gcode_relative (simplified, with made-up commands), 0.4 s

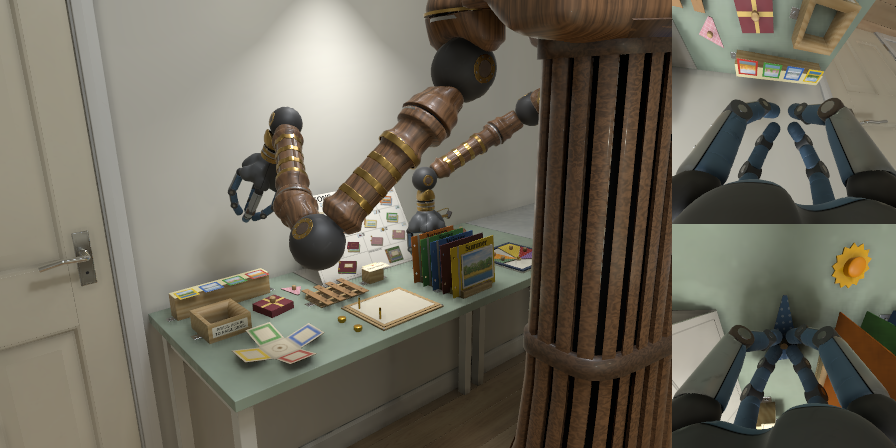R 604 -81 23, -7 0 -100, -79 61 5, 16, tips 0 -17 178, 18 0 179, 0 18 179, -17 0 179. L 601 541 300, 46 26 -85, -83 46 -31, 24, tips 0 22 179, 22 0 179, 0 -22 179, -21 0 179. Camera -760 1005 646, 85 -46 -27, -49 -87 -5

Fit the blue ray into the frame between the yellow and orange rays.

T1 G91 G1 X0.2 Y0.4 Z-0.3 A0.0 B-0.1 C-0.2 S0.0
T1 M100 (thumb) 0.0 4.1 -0.2
T1 M100 (index) -3.0 -0.1 -1.3
T1 M100 (middle) 0.3 -2.7 -1.0
T1 M100 (ring) 1.4 -0.2 -1.0
T2 G91 G1 X0.0 Y0.0 Z0.0 A0.0 B0.0 C0.0 S24.3
